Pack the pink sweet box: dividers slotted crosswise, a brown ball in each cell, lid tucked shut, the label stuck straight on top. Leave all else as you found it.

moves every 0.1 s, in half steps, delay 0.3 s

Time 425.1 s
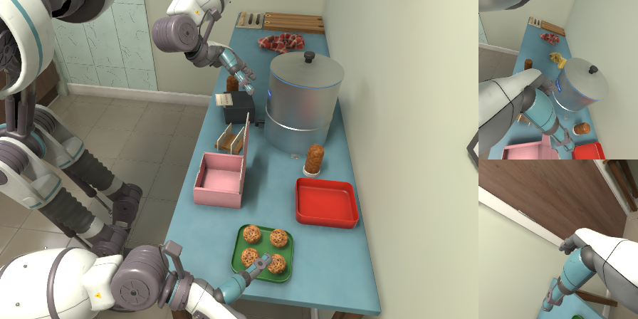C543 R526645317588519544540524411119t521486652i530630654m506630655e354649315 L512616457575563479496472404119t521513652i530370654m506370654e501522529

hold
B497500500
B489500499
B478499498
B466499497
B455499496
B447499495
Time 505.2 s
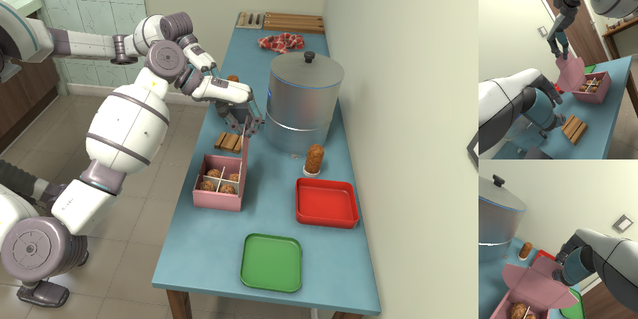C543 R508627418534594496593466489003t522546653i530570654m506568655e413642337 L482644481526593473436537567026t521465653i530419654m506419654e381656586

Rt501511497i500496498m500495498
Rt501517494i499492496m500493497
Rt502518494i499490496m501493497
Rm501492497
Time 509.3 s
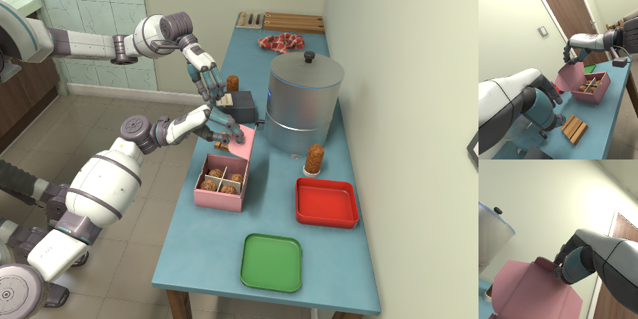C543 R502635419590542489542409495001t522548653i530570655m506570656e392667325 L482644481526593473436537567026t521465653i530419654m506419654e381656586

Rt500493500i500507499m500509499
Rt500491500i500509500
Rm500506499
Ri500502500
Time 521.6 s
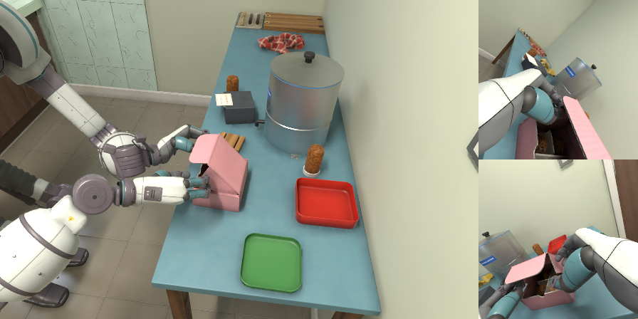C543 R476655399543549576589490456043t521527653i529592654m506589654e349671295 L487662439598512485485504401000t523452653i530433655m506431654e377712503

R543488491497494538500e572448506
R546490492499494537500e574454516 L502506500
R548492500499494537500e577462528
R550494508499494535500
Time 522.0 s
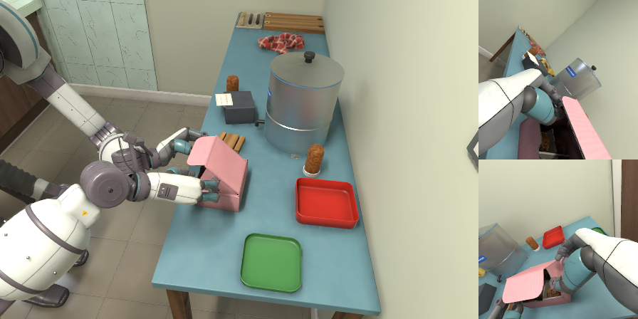C543 R483652396525558577590514460044t521526653i530591654m506590654e363659294 L487663439598510485484504401000t523452653i530433655m506431653e376713505

R554498519497494536500
R559504530497494538500
R566508547497494536500
R569512559498496533500
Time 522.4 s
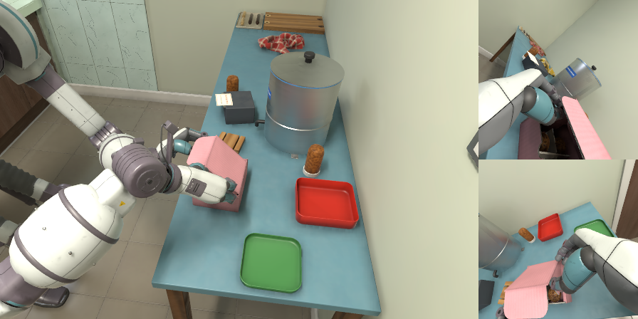C543 R493651398505563578585538464044t521526653i529590654m506590654e380652302 L487663439598510485484504401000t523452653i530433655m506431653e376713505

R562514556497496530500
R549512545498498523500
R527506526499500511500
R509504510
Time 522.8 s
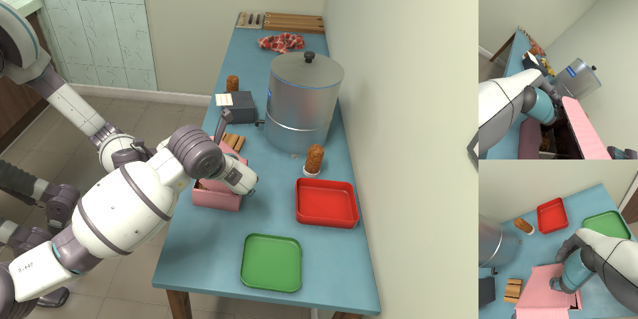C543 R506653409485562577574559467044t521526653i529590654m506590654e401647320 L487663439598510485484504401000t523452653i530433655m506431653e376713505

hold
hold
R502500500500500500500
hold
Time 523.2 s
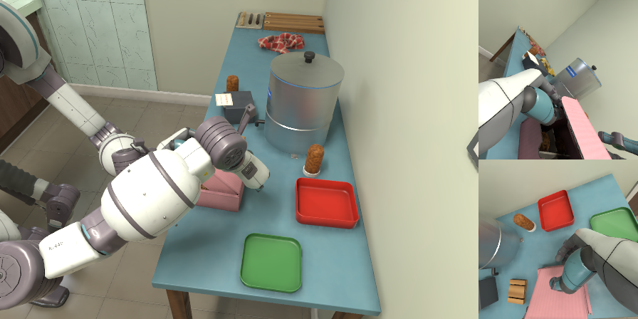C543 R509654412482561577571562467044t521526653i529590654m506590654e405645326 L487664439598510485484504401000t523452653i530433655m506431653e376713505

R502508500
R502530500500500502500
R504544499500498502500e496512499
R502542500500498502500
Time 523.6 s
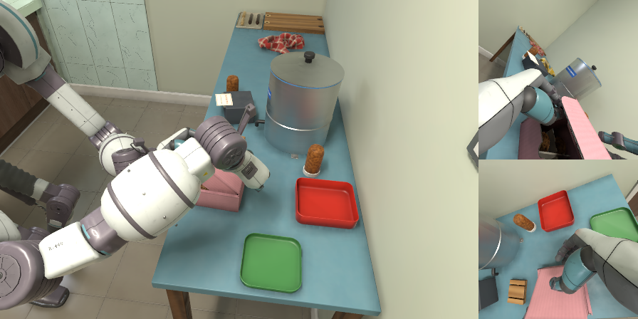C543 R509655412482562577571562467044t521526653i529590654m506590654e405645326 L487664439598510485484504401000t523452653i530433655m506431653e376713505

R498532500 Lt499495499i500504499
R492526502 Lt500499500i500501500
R492520502 Lt500501500i500499500m500499500
hold
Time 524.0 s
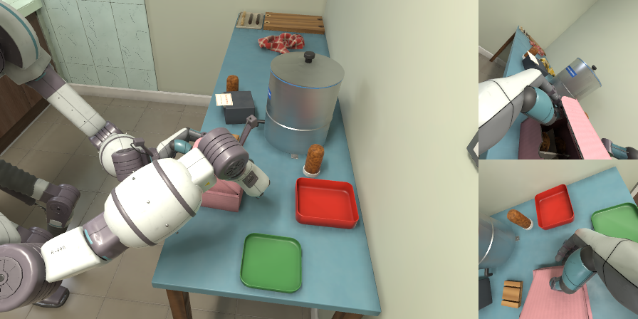C543 R509662412480561577570563468044t521526653i529590654m506590654e404647326 L487664439598510485484504401000t523452653i530433655m506431653e376713505

R498506500 L492500500t500501500i500499500m500498500
Rt499500500 L466498505t500501500m500498500
L441494505t500504499i500496499m500496500e472510511
L428490500t499507500i500491500m500494501e470510512
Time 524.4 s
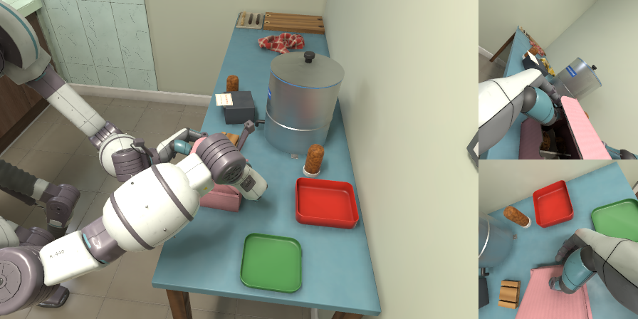C543 R508665412481561577570563468044t522526653i529590654m506590654e403649325 L487664439598510485484504401002t523453653i530431655m506430653e376713505

Rt498500499 L426484484502504500500t499506500i500492500e474510503
L431474456506508499500i500496500e485510483
L444456434506512499500e505502464
Rt498500500 L466438422506514499500e528492447
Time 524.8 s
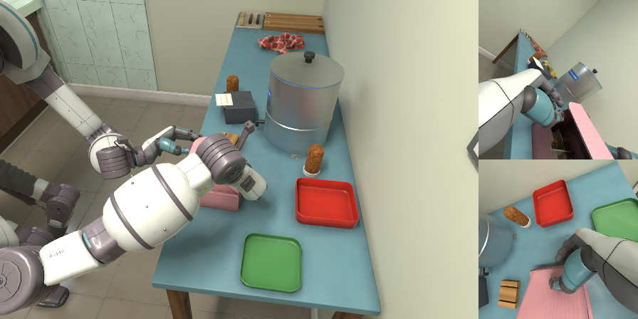C543 R508665412480561577570563468044t522526653i529590654m506590654e403649325 L472662438598511483483504402015t522459653i530424655m506425654e370716507

L487434425506514499500e540484445
L501444438506512499500e538482453
L506462457504508499500e527486468
L503482481501504498500
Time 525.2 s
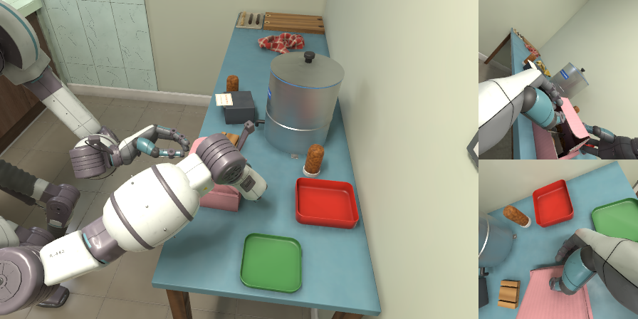C543 R508665412480561577570563468044t522526653i529590654m506590654e403649325 L464651423596511475474509404016t522460653i530424655m506424654e374714497

L500494494
L500500500
hold
R498500500 L506504499
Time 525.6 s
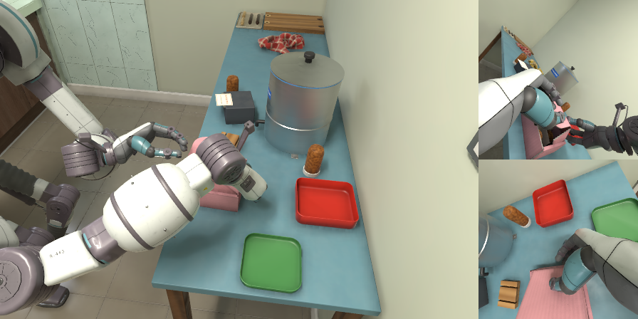C543 R508665412480561577570563468044t522525653i529590654m506590654e403649325 L465646417595511472471511405016t522460653i530424655m506424654e378712492

R496500501500496498500 L515512494500498500500
R496500501499494496500 L522518490500496500500
R498502500500496498500t498500501 L524518488500496500500
L520520491
R500502500 L516524496m499500500e501500504
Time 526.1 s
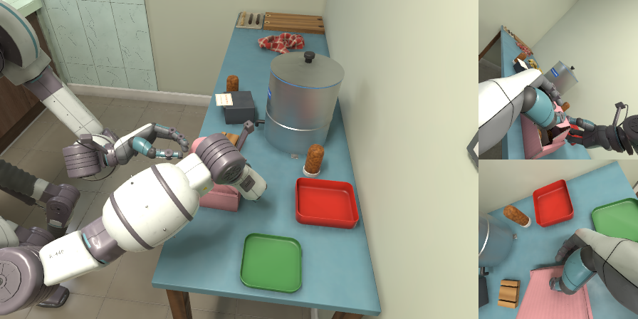C543 R508665412480561576571563469044t521526653i529590654m506590654e403649325 L467647416596510473472511405016t522460653i530424655m506424654e378712491

R500502500500500498500 L510528499e500502508
L510526499e498502507
R498500500499500496500 L514526497e497502505
Rt499501499 L516522496e499498502
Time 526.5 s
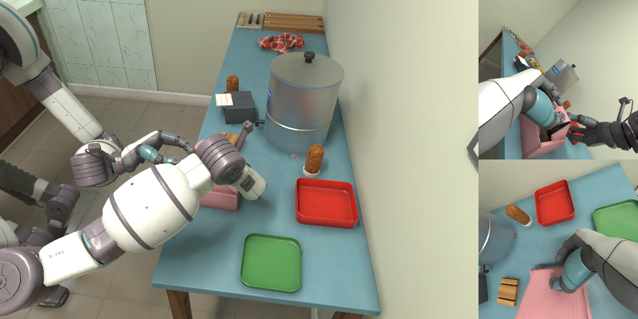C543 R508665412479561576572562469044t522526654i529590654m506590654e403649325 L470651415596510474473511404016t522460653i530424655m506424654e378712491

R498500500499498496500 L516520498m500499501
R498502500499498494500t500500499 L516518498
R498502500499500490500 L512518499
R496504501498500486500 L504518499m500498501
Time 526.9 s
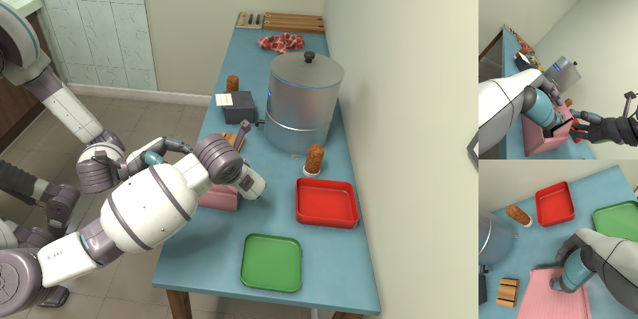C543 R507665412480562576573561469044t520526654i529590654m506590654e402650324 L473656414596510474473511404016t522460653i530424655m506424654e377713492

R494504501498500484500 L498522499
R492504502497500482500t499500500 L498524499m500498501
R492506502497500482500 L498522500i499499500e496504507
R494506501497500482500 L498520500e498502507
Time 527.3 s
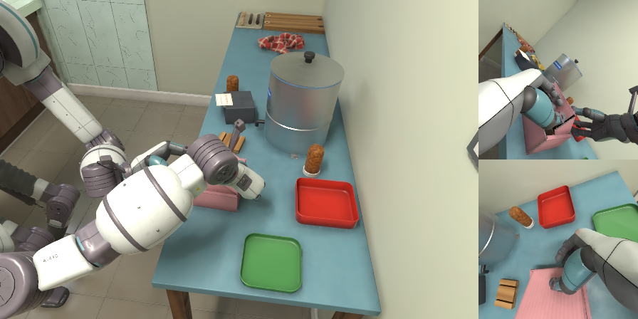C543 R507665412484564575577555469044t522526653i529590654m506590654e400651322 L475660414596510474473511404016t522460653i530424654m506424654e376713493

R494506501498500484500 L498516500500500502500
R494506501497500486500t496497500 L498512500i500498501
R495506503498500490500t496497501 L498510500i500497501m500499500
R499506502t495496501
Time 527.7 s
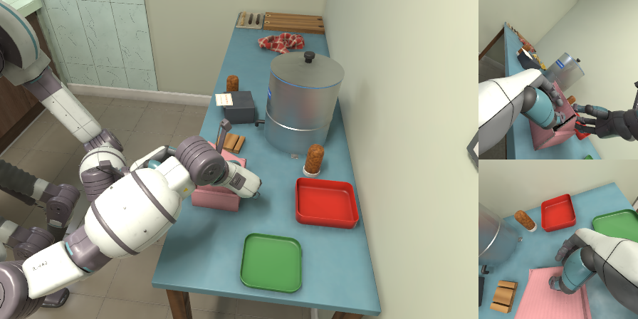C543 R506665412492567574584545468042t523527653i529590654m506590654e396654319 L473664414596510474473511404016t522460653i530425654m506423655e375714494

R499506502500500498500t494496501 Li500497501
Rt494495500 Li500496502
R499506502
R499508502499500496500t493494500 Lm500501500
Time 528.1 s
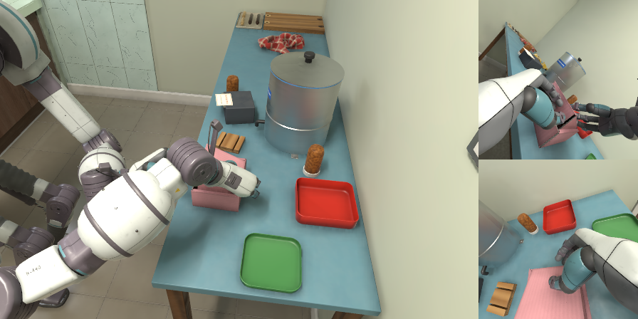C543 R505666412497568573586538467042t524528653i529590654m506590654e394655317 L472666414596511474473511404016t522460653i530425654m506423655e373715495

R497508503498500490500 Li500495501
R495510503497500488500t493494500 L497498503
R495512503498500492500t492494500 L473492515i501494501
R495510503499500494500t492494500 L457488536506500500500t500502500i501493501m500497500e483506539
R497506503498500490500 L465492567519502503500t500503500e489498579
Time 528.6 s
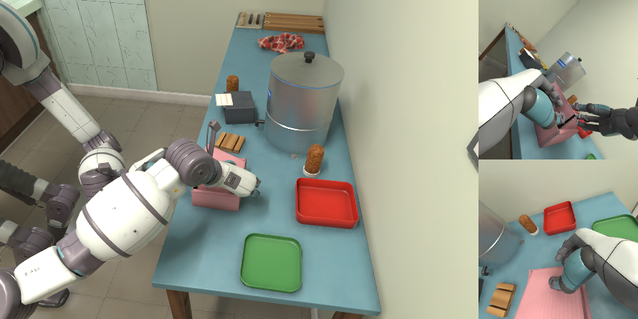C543 R505665412500569573588534467042t523527653i529590654m506590654e392656316 L472666414596511474473511404015t522460653i529426655m506424655e373715495

R497504503497500486500 L485496588530502505500i500500499e496490606
R494508501497500480500t496499500 L500500597536504505500e499482618
R492510502496498476500t496500500 L506502596536504505500i500502499e500476620
R492512500496500474500t498501500e468518481 L507504593537504507500e498468620
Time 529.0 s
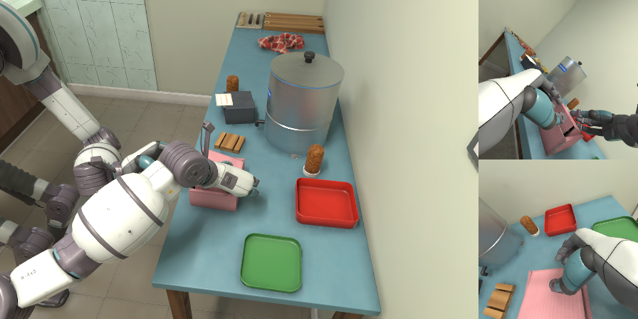C543 R505666413504569572589530467047t520523653i529590654m506590654e391657316 L466664422596514475472517405021t522462653i530418656m506422655e370716503

R494510500496500474500t498501500 L507504593537504507500e495460619
R494510501496500478500t498502500 L508504595536502505500e491452620
R496510501498500484500 L509504593536502505500e489446618
R498510500t498502500 L509504593537504507500e485438617
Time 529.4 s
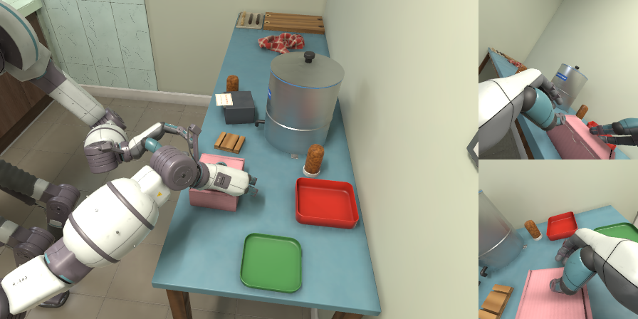C543 R504667413516570570593513466047t519523653i529590654m506590654e385661312 L466665445594526477468542415022t522463653i530420655m506421655e370709536

R502502501t499504500i500498500m500497500 L509506593537504507500e482432616
R510478499498498500500t499507499i500494500m500494500 L509506593537502507500e479424613
R512460497494492500500t500511499i500491500m500491500 L509504593537502507500e476416609
R500462492486484493500t501511500i500490500m500495500 L507504593536504505500e473406606
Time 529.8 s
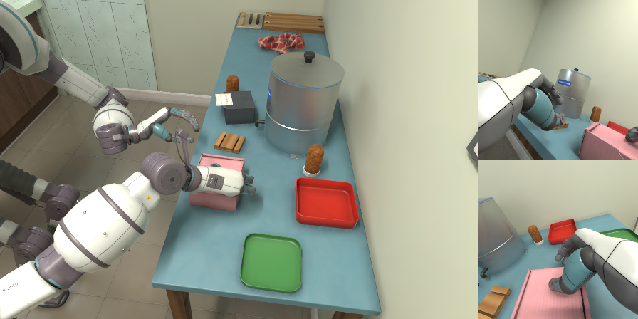C543 R503668413522569569594504466046t522524654i529590654m506590654e382663311 L468666465592536483463562431022t522463653i530420654m506421655e366696561

R489480490478478487500t501504500i500495500m500495500 L505504592534504506500e470404601
R485488489477476481500t500503500i500496500m500496500 L507504591535504508500e467400591
R487488489477474481500t500500499i500499500m500499500 L509504591537504507500e467394583
R485490489477474481500t500504499i500497499m500500499 L509506593537504507500e465390575
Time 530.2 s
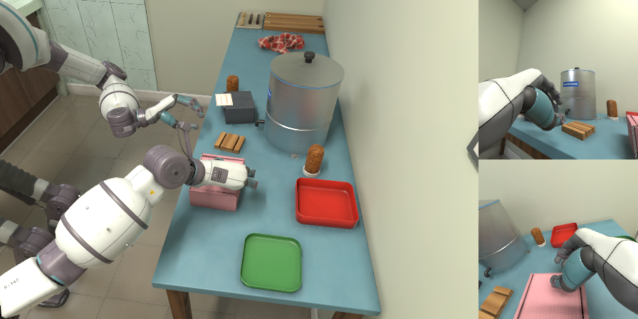C543 R504662412519572567596501472028t521533653i529582655m506583654e385658310 L470668483590542491460575448022t522463653i530420654m506421655e363682578

R485488489477474483500t500501500i500499500m500499500 L507506591537502507500e465390567
R485490489475474484500m500499500 L506506589535502508500e469392555
R485490489477474483500t500502500i500498500m500498500 L506504579531502507500
R485492489477474481500t500499500i501500500m499500500 L505504559524502504500
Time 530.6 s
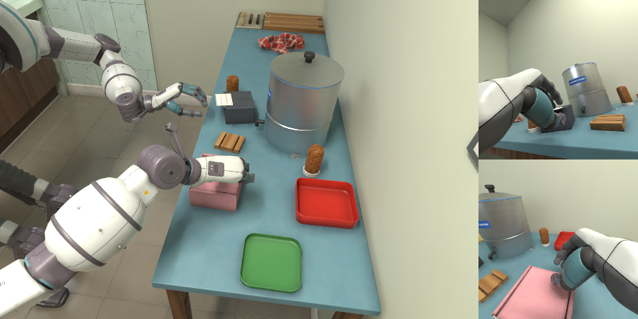C543 R501660410518581557598485491023t521536653i529578654m506580654e383653305 L471669503588548500455584471022t522463653i530420654m506421655e355659596

R485492489477474481500t500500501 L503502536515502502500
R483492492477474483500t500503500i500498500m500499500 L502502516
R485490489477474483500t501507499i500496499m501498500
R485492489475474484500t500501500i500501500m500499500 L500500500
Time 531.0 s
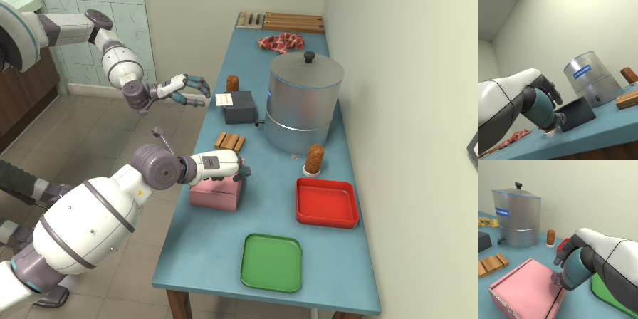C543 R498658407519587545595472514019t522538653i530577654m506579654e381647301 L472670520586550510451587491022t522463653i530420654m506421655e349640606

R485492489477474483500t500498500
R483490492478476485500
R484494494480480487500
R490496494487484489500
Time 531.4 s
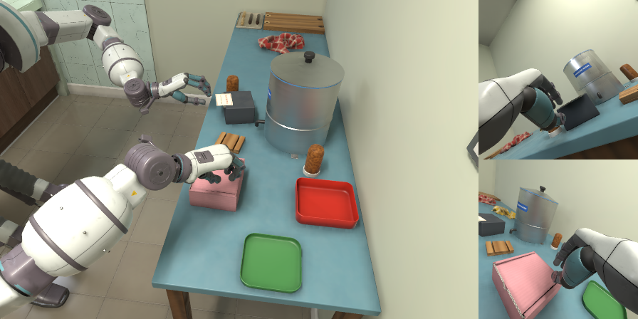C543 R494656404524592531584464540015t522541653i530576654m506578654e379641297 L473670522586550511450587494022t522463653i530420654m506421655e349637607

R495498495493490496500
hold
R500500500500500500500
hold
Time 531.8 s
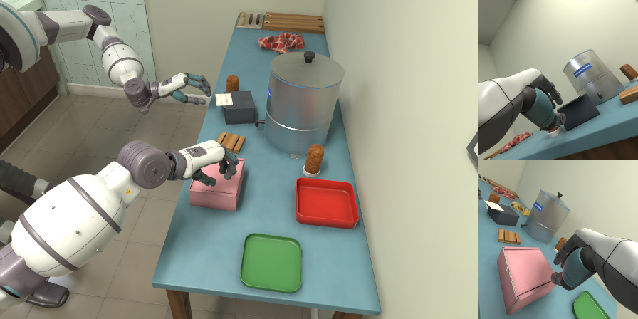C543 R491655402529593523575462554019t522538653i530578654m505578654e378639295 L473670522586550511450587494022t522463653i530420654m506421655e349637607

hold
L519498503500502500500
L537496509500506500500
L542496510
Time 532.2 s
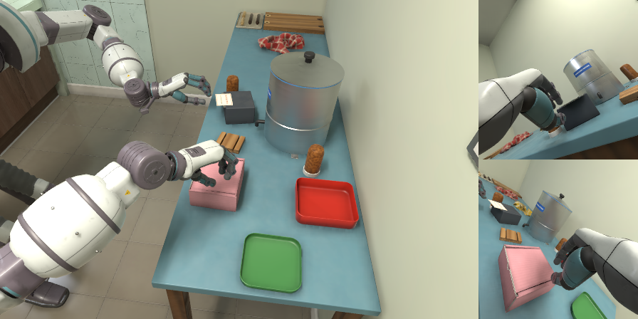C543 R491655402530593523574463556019t522538653i530578654m505578654e378638295 L473670522586550511450587494022t522463653i530420654m506421655e349637607

L535498508
L530500503500502500500
L525500502
L515500500
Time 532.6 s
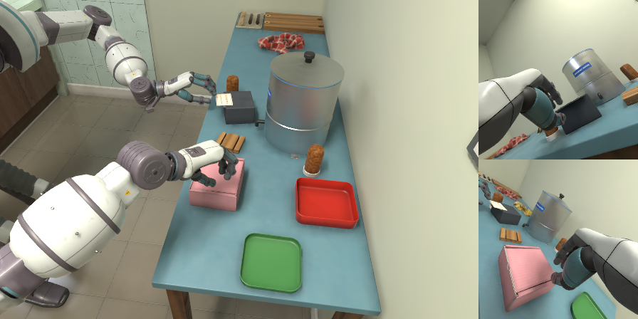C543 R491655402530593523574463556019t522538653i530578654m505578654e378638295 L479669524586550509450587495022t522463653i530420654m506421655e350638606

L504500501
hold
Lt500499500i500501500m500502500
Lt500496500i500505500m500506500
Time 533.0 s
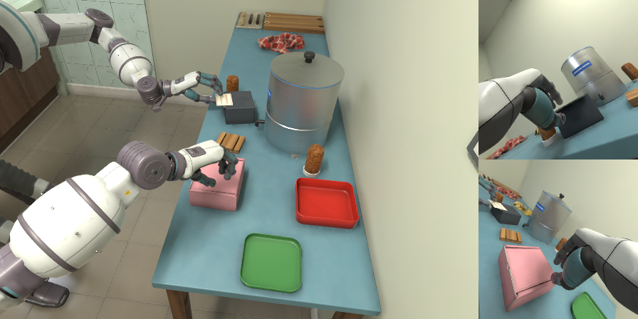C543 R491655402530593523574463556019t522538653i530578654m505578654e378638295 L484669524586550508450586495022t522463653i530420654m506421655e351640605

hold
Lt500496500i500505500m500506500
Lt500496500i500505500m500506500
Lt499496500i500505500m500506500
Lt499496500i500505500m500506499
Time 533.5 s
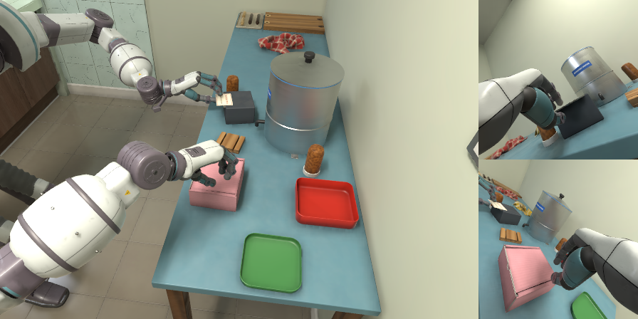C543 R491655402530593523574463556019t522538653i530578654m505578654e378638295 L484669524586550508450586495015t522460653i530424655m506426655e351640605

Lt500496500i500505500m500501499
Lt500496500i500505500
Lt500495500i499500500
Lt500494499
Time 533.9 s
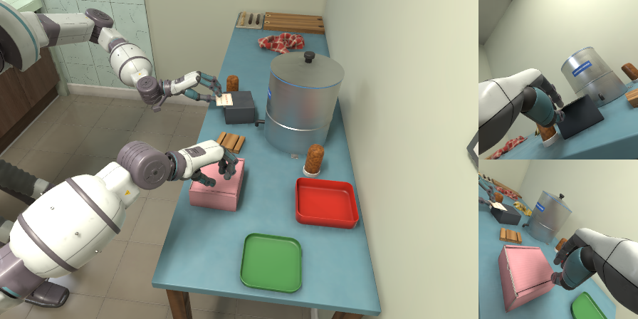C543 R491655402530593523574463556019t522538653i530578654m505578654e378638295 L484669524586550508450587495005t521456653i530430655m505430656e351640605

Lt501494498i499507498m500503499
Lt501494498i500509498
Lt501495498i500510497m501505498
Lt501494498i500509497
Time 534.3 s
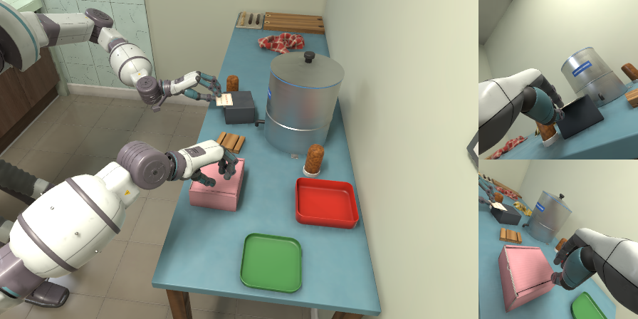C543 R491655402530593523574463556019t522538653i530578654m505578654e378638295 L483669524586550508450587495003t521453654i529429655m505430655e351640605

Lt501493498i500510497
Lt501492498i500510497m500503499
L502504500502500501500t501491497i499510496
L503500497515500502500t501490497i499511496m500503499
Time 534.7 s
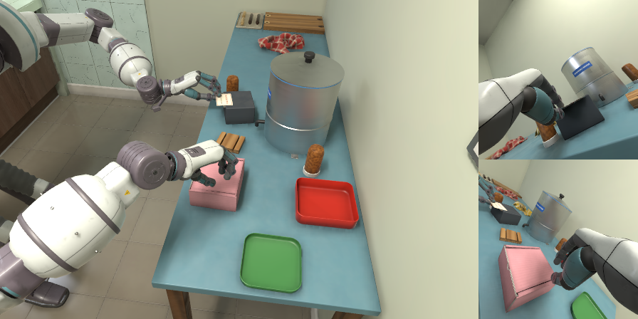C543 R491655402530593523574463556019t522538653i530578654m505578654e378638295 L484669524586550508450587495000t521452653i530432655m506432654e351640605

L505496495530500505500i499511495
L506494492538500505500t501490496i500512495m500503498
L506494490538500505500t502489496i499512495e512494499
L506494490538500505500t502489496i499513495m500503498e514492498
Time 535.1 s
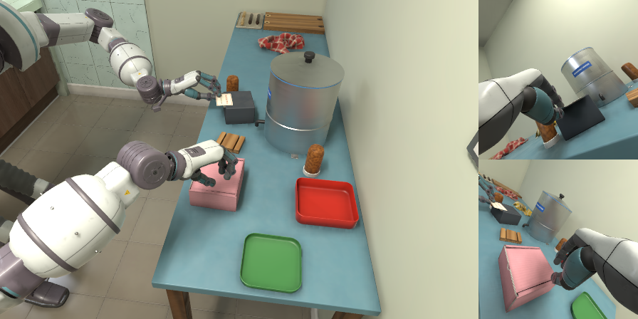C543 R491655402530593523574463556019t522538653i530578654m505578654e378638295 L484668524586550512450587501000t521450652i530432655m506433654e352640605

L504494491538500505500t502488496m500504499
L503494489538502503500t502487496i500513495
L503494489536502503500
L503494489534500504500t502485495i500513495m501504498
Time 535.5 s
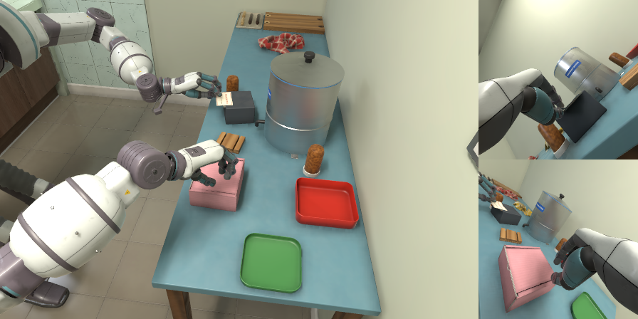C543 R491655402530593523574463556019t522538653i530578654m505578654e378638295 L485666523584547526447581525000t521449652i529434655m506433653e354639605

L503494487534500504500t503484494m501505498
L503494487530502503500t502483493i499514494
L501494487523502502500
L500490485513502501500t503480492m500506497
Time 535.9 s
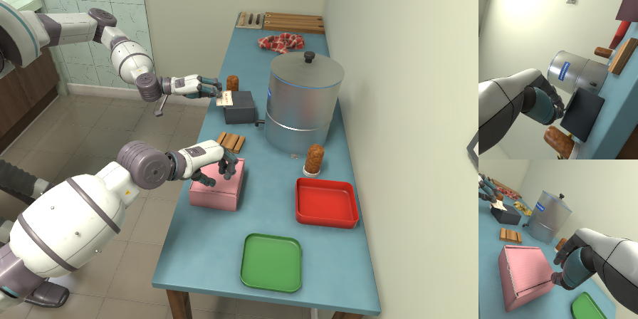C543 R491655402530593523574463556019t522538653i530578654m505578654e378638295 L485665521583541537445572543000t521450652i530435654m506433654e356639604

L500486485
L501494489t503479492i498514494m500507496
L501498498
hold
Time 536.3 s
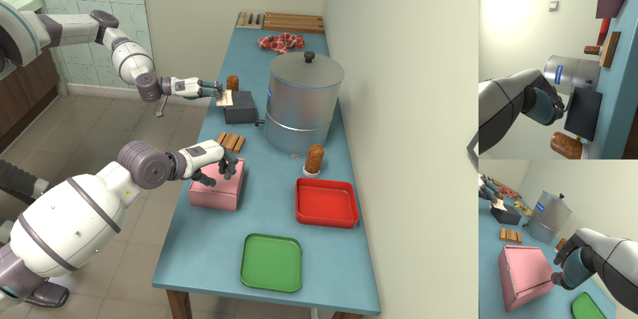C543 R491655402530593523574463556019t522538653i530578654m505578654e378638295 L485663519583536543445562556000t521450652i531436654m506433654e359641603

hold
L499488490489500499500
L501476479479500499500
L500466469472500497500e518512489
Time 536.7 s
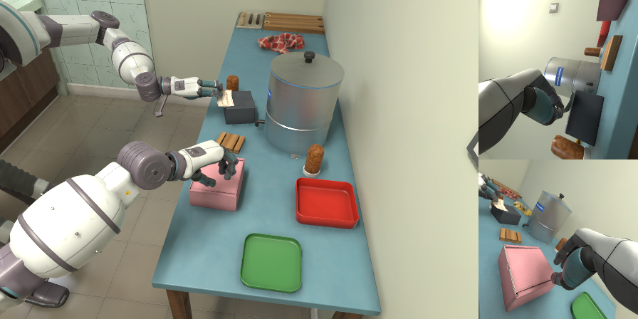C543 R491655402530593523574463556019t522538653i530578654m505578654e378638295 L486663518583536543445562555000t520450652i529436654m506433654e359641603

L500464461468500496500
L501468438467502498500
L500478418467504498500
L498486403471508499500e549566448
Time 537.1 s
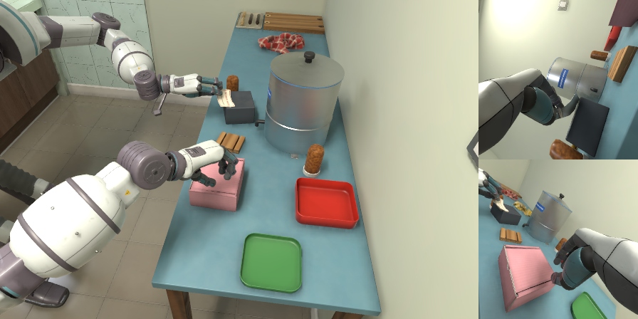C543 R491655402530593523574463556019t522538653i530578654m505578654e378638295 L486659514583540538445569547000t520450652i528436654m506433654e361642602

L499492399473508499500e550564446
L499494397475510498500e550566438
L497496398477510500500e547568432
L497496398477510500500e546566428
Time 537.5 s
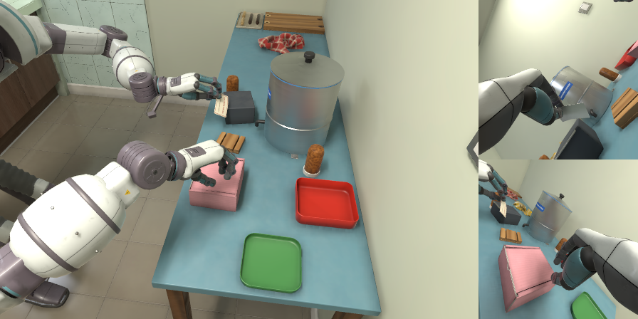C543 R491655402530593523574463556019t522538653i530578654m505578654e378638295 L485653494585547523448580529000t520450652i528436654m506433654e372657591

L499494397475510500500e545562425
R500500500 L499496397475510500500e542560421
L499496399475508498500e537558418
L499498399475508498500e534554415
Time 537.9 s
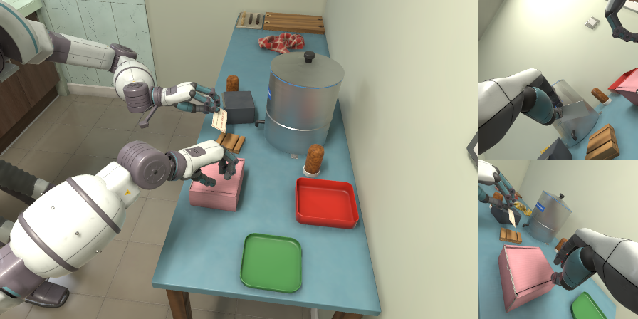C543 R491655402530593523574463556019t522538653i530578654m505578654e378638295 L485653472586550508449584518000t520450652i528436654m506433654e381671576

L499496397477510500500e530550414
L498496402477510500500e526546415
L498498410479508499500e521542420
L499498432484506500500e513530439
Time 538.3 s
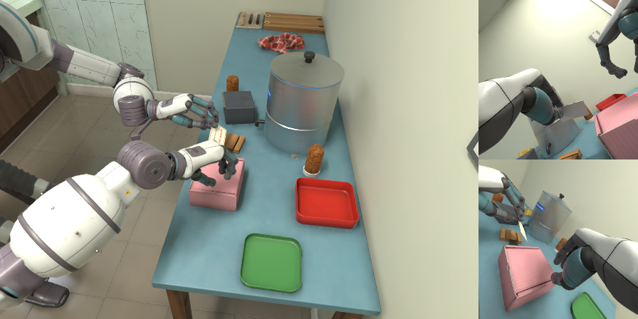C543 R491655402530593523574463556019t522538653i530578654m505578654e378638295 L485652452586550495450586506000t520450652i528436654m506433654e388680562

L499498455489506499500e509518461
L499498480e502508485
L499502494498502500500e501502496
L500500502
